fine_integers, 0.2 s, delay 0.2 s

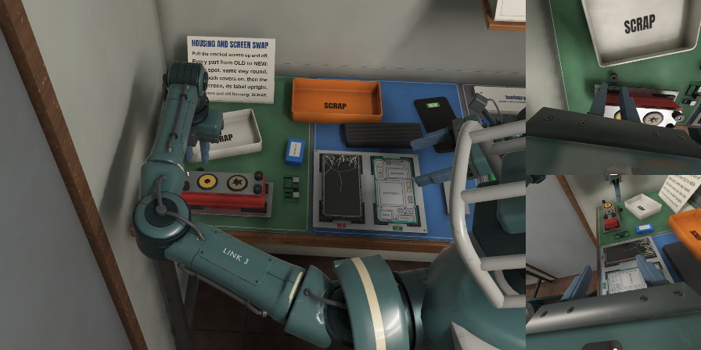R 365 4 148, 20 84 -51, 97 -24 0, 78. L 527 410 66, 1 0 -100, -37 -93 0, 22. Base. Camera -308 417 1010, 62 -11 -77, -17 -98 0
36538,390,14818,-18069,-14173,-10266,7842,52666,40973,6587,-30851,5845,-105,2234,0,0,0

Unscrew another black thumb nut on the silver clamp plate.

36530,386,14755,-18079,-14166,-10230,7842,50621,41913,8356,-26345,16986,-107,2234,-6,-3,0
